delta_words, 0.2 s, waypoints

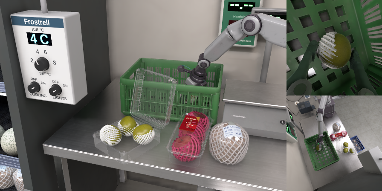R 204 546 1184, -15 89 44, 78 -17 60, 78. Camera 598, 0 42 91, 100 1 0

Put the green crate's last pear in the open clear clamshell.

R right 0 tipaway 0 close 3
